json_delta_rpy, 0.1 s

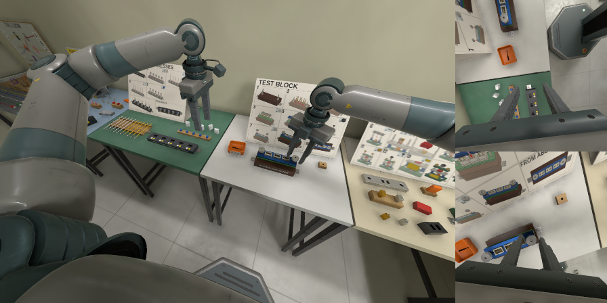R 600 -87 865, 0 1 -100, -51 -86 0, 43. L 545 281 978, 0 0 -100, -100 1 0, 63. Camera 131 29 1318, 65 24 -73, 35 -94 0

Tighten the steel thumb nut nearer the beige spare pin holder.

{}
